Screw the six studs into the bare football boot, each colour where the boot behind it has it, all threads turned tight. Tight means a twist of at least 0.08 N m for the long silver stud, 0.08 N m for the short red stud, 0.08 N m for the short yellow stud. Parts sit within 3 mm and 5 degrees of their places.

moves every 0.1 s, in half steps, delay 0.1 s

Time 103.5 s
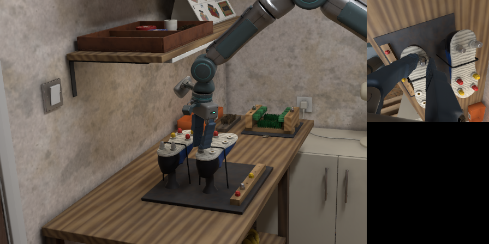C517 R502646656488599508436486575023e585527633

R496496489508382497500
R499498488508382497500
R501496488508384499500
R504498489507384497500
R506498490508382496500
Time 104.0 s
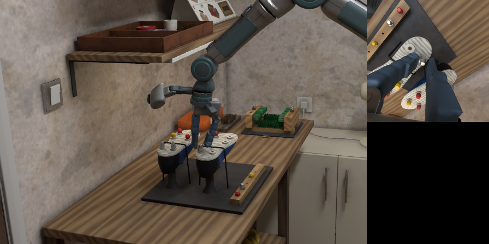C517 R501645653486599502404487475023e586526633

R509498490509382496500
R512498491509384496500
R514498494507384495500
R512498497507384496500
R513498500509384495500
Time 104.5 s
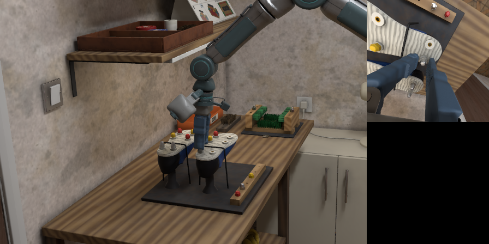C517 R503646651490599498481496402023e585527634

R512498501509382495500
R514498504509382495500
R512498507508384495500
R512498508511384495500
R507498507510384496500
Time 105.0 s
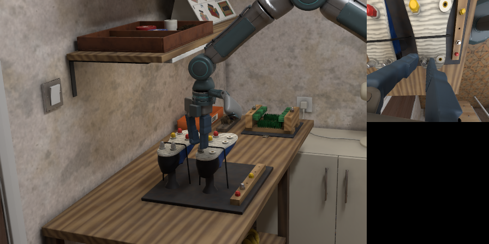C517 R506646652496600500579503439023e585528634

R505498509509384495500
R503502511509384495500
R501508510510388495500
R497512506508414497500
R496512501507444498500
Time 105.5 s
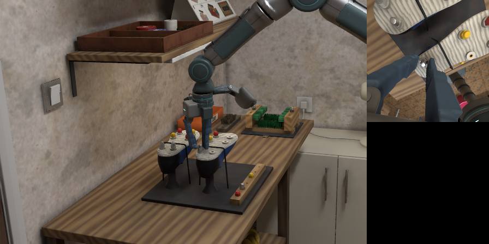C517 R506647655498600505591500541023e584528634

R498506499503472499500
hold
hold
hold
R501502498502508501487
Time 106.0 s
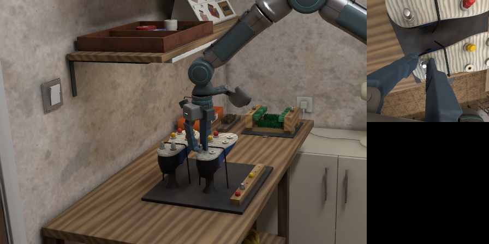C517 R506648655497600506582499557023e583529633

R501502498499516502500
R502502497496538502500
R503502495496564502500
R504502493494592504500
R501502490490612505495
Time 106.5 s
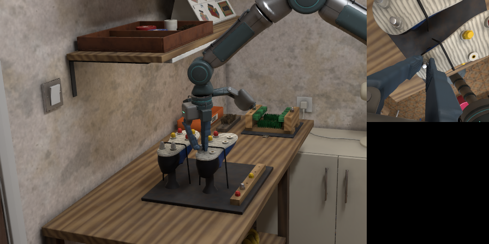C517 R506648654498600506597500525013e583530633

R500502490489618506500
R497502490490618507500
R495502491490620507500
R494502494489620506500
R493500495490620506500
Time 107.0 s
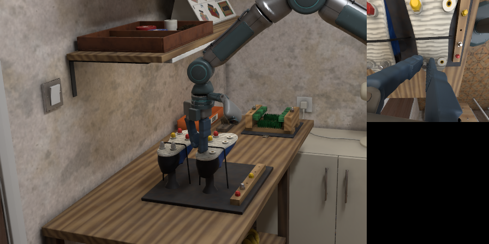C517 R505648652497600499566502425013e583530634

R492500497490620507500
R492500499490620509500
R492500501491618507500
R492500503490618505500
R493500504489620506500
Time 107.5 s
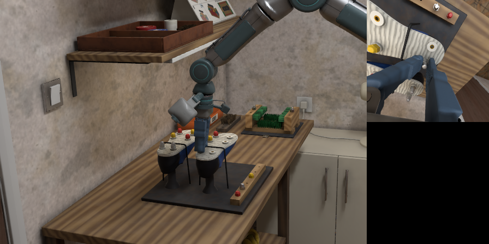C517 R503648652490600498462495408013e584529635

R494500506491620508500
R496502507492620506500
R498502508493620505500
R500502508492620506500
R502502508492618506500
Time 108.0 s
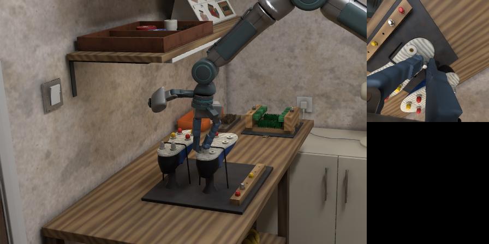C517 R502648653486599503401487495012e585528634

R504502509491618506500
R506502508492620506500
R507502507491620504500
R509504505492620503500
R509504505492612502500
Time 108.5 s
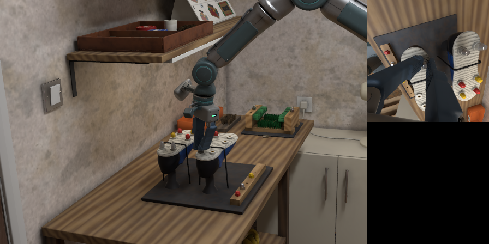C517 R503648655489599508452487587012e585527633

R506504502495570503500
R504504500498526502500
hold
hold
R502502502498502500511
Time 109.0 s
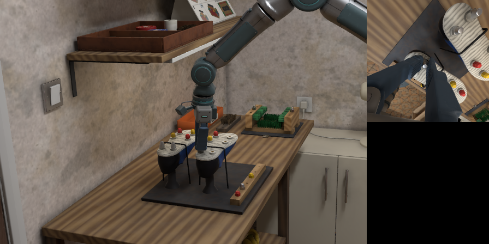C517 R504648656491599510492489599012e584528632

R502498502500498500500
R500494504502484500500
R498490502502466500500
R496484500504432498500
R495484495508400497500
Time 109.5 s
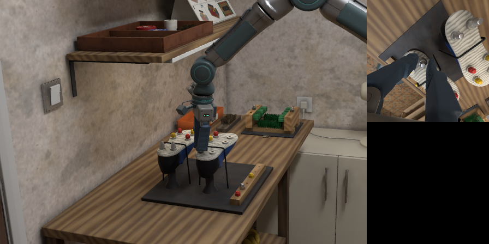C517 R503647656490599509472488595024e585528633

R494490492509386497500
R496494491509382496500
R498496490508382496500
R499496488508384497500
R501498488508384499500
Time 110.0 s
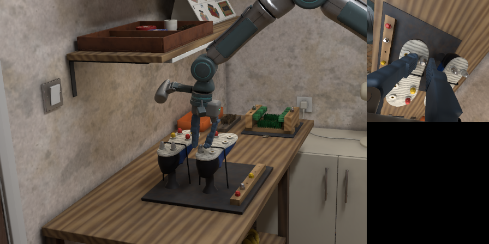C517 R501646654486599505403486519024e585526633

R504498489508382498500
R506498490508382496500
R509498490509384496500
R511498492509384496500
R512498492508382494500
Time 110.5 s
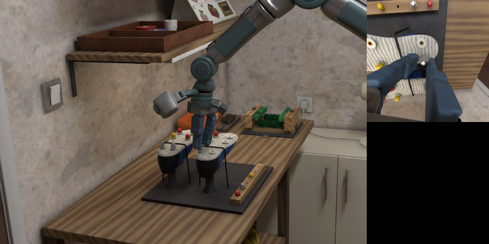C517 R502646651488599499440492420024e585527634

R512498497508382494500
R513498500509384495500
R514498503508384495500
R514498502509384495500
R510498506510384495500
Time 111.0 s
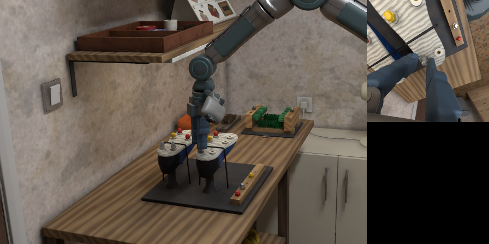C517 R505646651494600498535500406024e585527634

R510498507511384495500
R508498509509382495500
R506498510509382495500
R503502512509384495500
R501508510510390495500
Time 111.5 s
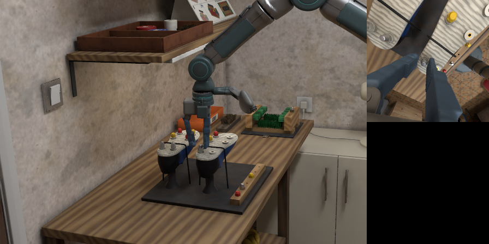C517 R507646654497600503600502502024e585528634

R497512506508414497500
R496512501507444498500
R496506498503472499500
hold
hold
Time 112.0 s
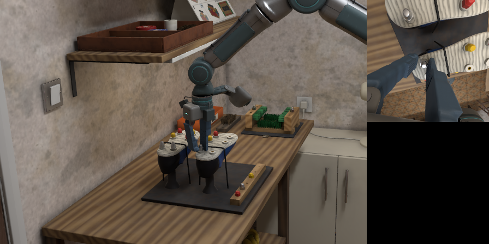C517 R506648655497600507582499557024e583529633

hold
R501502498502508501486
R502502497499518502500
R503502495496540502500
R503502495495564504500
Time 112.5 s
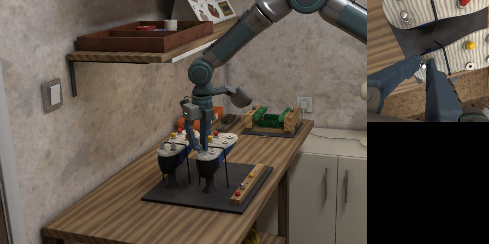C517 R506648655497600506587499549014e583530633

R504504493494590504500
R503504491490610505500
R500504490489618504496
R497504490490620505504
R495502491490620507500
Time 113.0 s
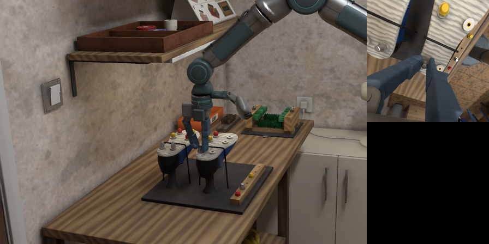C517 R506648653498600502592502460013e583530634

R493502492489620508500
R492502494490620506500
R491502496491620506500
R490502498491618507500
R490502501491618509500
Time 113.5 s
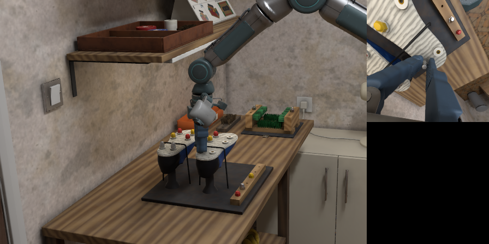C517 R504648652493600498505498400013e583530635

R490502503491620507500
R491502505492620507500
R493502507490620506500
R494502509490620507500
R497502510492620507500
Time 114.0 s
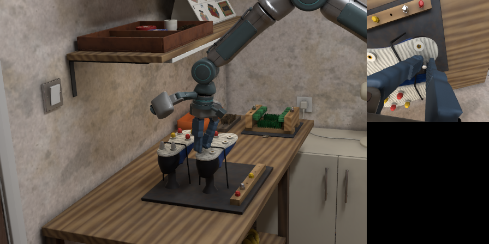C517 R502648652487599500413489452012e585528634

R499502510492618506500
R501502510492618506500
R504504511491620506500
R507504510491620504500
R507504510491620504500
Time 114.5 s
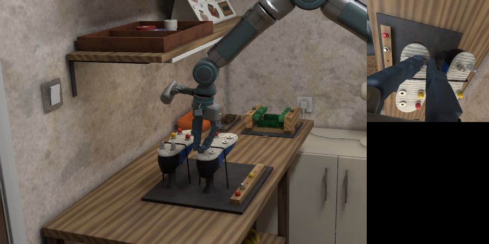C517 R502648654486599506414485548012e585527633

R509504508492620503500
R510504506492610502500
R508504502493570502500
R506504503498526500500
hold
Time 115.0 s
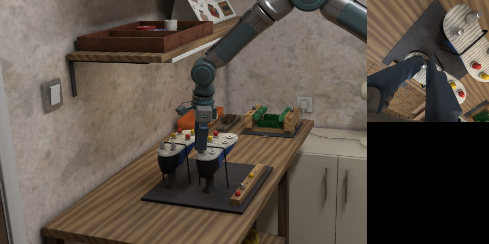C517 R503648655491599509491490599013e584528633

R504504502500502500500
hold
R504504502500502500511
R504502502
R504500502500498500500
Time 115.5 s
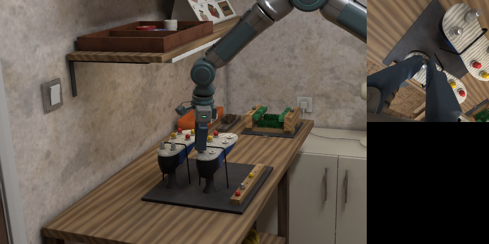C517 R504648656491599510492490599021e584528633

R500494504502484500500
R498488504502466500500
R496482500504432498500
R495484495508400497500
R494490492509386497500
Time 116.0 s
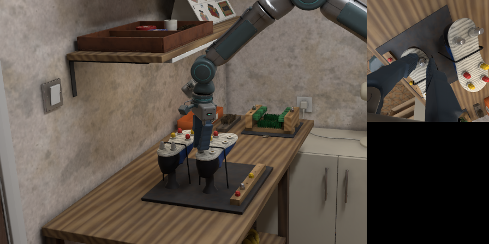C517 R503647657489599509464488592024e585527633

R494494490509384496500
R496496489508384496500
R499498488508384497500
R501502488508384498500
R504508489508388498500
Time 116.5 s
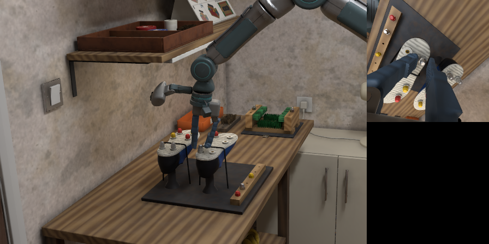C517 R501646654486599504401486498024e585527633

R508512494506414498500
R509512498505444497500
R507508499501472498500
hold
hold
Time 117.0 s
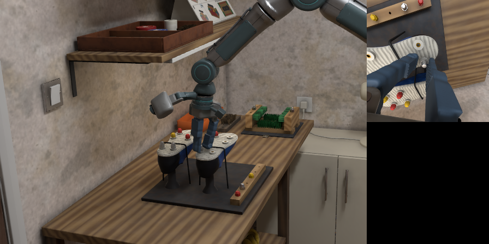C517 R502648653486599500419489442024e585528634

hold
R504502500500506500485
R504504500500516500500
R504504502497540501500
R503504504495564502500
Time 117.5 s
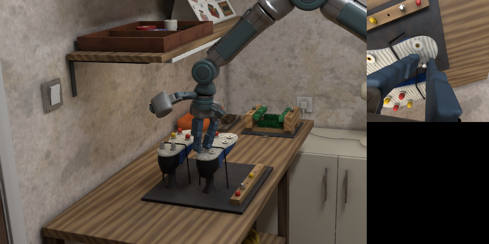C517 R502648653486599501414488450014e585528634

R500506504493588502500
R501508506491606502500
R502508506492614504495
R503510506493614505500
R504510505493604505500
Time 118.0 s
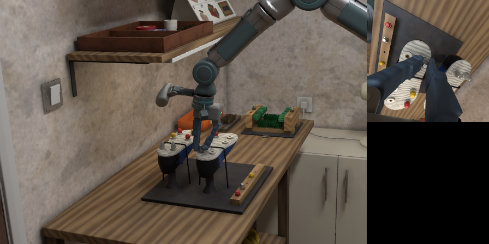C517 R502648655486599505408485537012e585528634

R503510505492590503500
R504510504493578501500
R503510502496568502500
R503510502496560503500
R502512501497550501500
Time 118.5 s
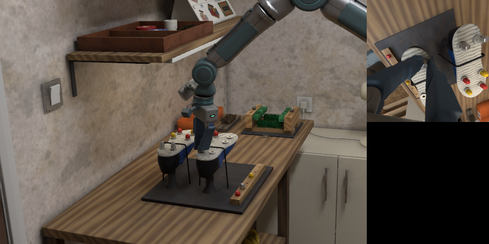C517 R503648656489599508458488590013e584528633

R502512501500530500500
R500512500500514500500
hold
hold
R500508502502502500510
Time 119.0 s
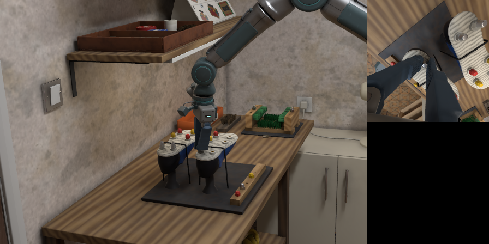C517 R504648656490599509474489596013e584528633

R499504504
hold
hold
R502496498
hold
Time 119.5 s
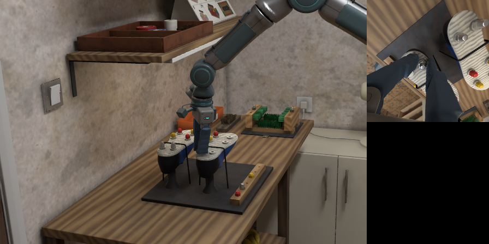C517 R503650656491599509475489596023e584529633

hold
hold
hold
R502484500498498500500
R508468501498488498500
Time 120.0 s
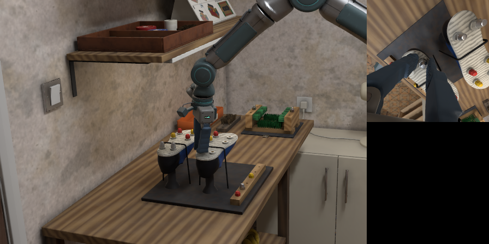C517 R503649656490599509475489596023e584528633

R531452510499450496500
R556450516499410496500
R575464521499394497500
R587484523499392497500
R593494524500392497500
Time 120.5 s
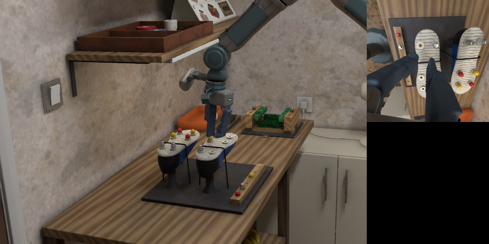C517 R516639660490599502420490560023e593518636

R594496523501390497500
R595508521501388497500
R593524519502388498500
R568554512502388498500
R538582503504390499500
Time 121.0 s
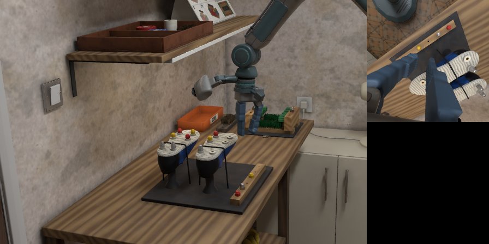C517 R541643666493600495409492460023e604510642

R519600498504396500500
R509600495503408500500
R506580495500444500500
R504554495500480500500
R504526498
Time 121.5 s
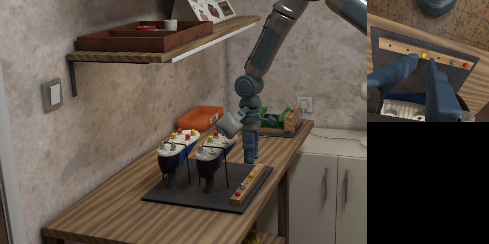C517 R544667666498600494461494408023e593523648

hold
hold
hold
hold
R501498497
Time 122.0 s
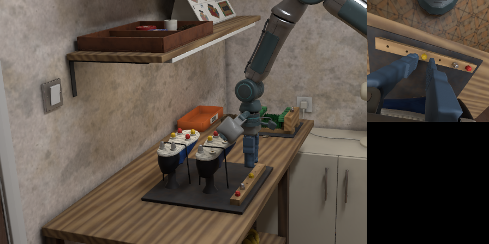C517 R544669666498600494461494408023e592525649

hold
R503498496
hold
hold
hold
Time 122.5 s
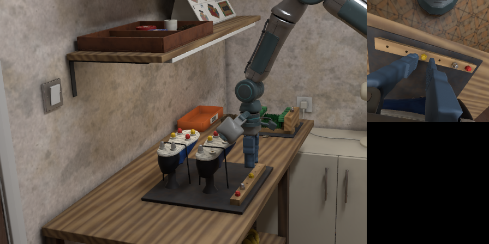C517 R544670666498600494461494408023e592525648

R501518497
R501538497
R502540499
R503530501501500502500
R503520501
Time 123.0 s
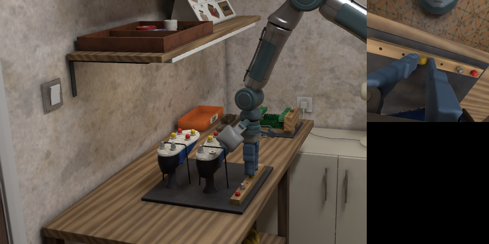C517 R544677666498600494461494408023e589530650

R503514501
R502506499
R502502499
hold
hold
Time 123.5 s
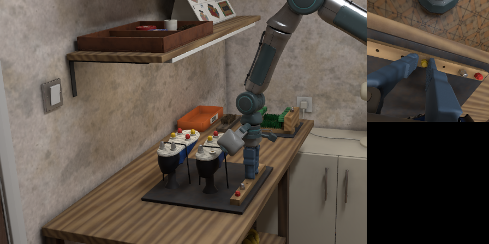C517 R544680666497600494461494408023e587532651

R502504499500500500487
hold
hold
hold
R502498499500500500497
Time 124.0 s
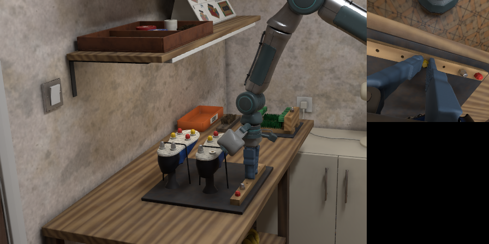C517 R544680666497600494461494408012e587532651

R502488499500500500497
R502458499500500500497
R502420499
R504408498500480500500
R507422497500448500500
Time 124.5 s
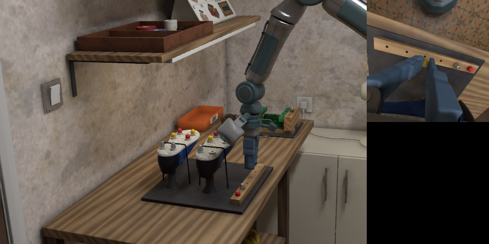C517 R544668667497600494463493407012e591526649

R506436498502420499500
R506444498501404498500
R506446501500400498500
R506448503498398498500
R504448507500396500500
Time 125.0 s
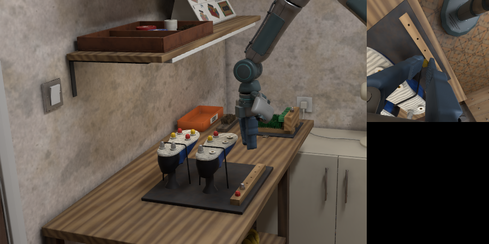C517 R546652667502600495542494409012e599515645

R501450512500398500500
R493454521501398498500
R483464530502398499500
R476476536500398500500
R472488540500396500500
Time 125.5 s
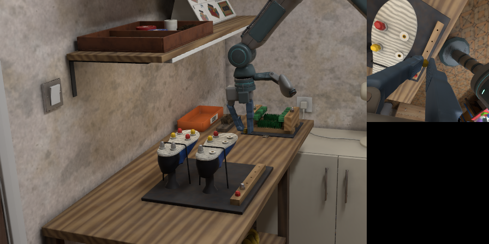C517 R544641671505600498597495475012e603511644

R468498541502396500500
R468504543502398500500
R469504539502408501500
R475506530502424501500
R484504518502448501500
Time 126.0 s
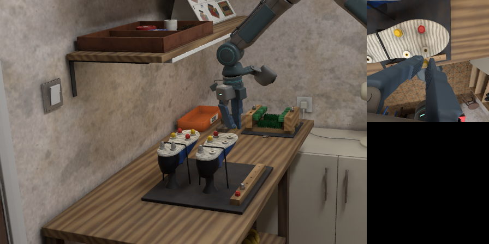C517 R534641684504600504571494570012e599517648

hold
R500496500501496502500
hold
hold
R496510501
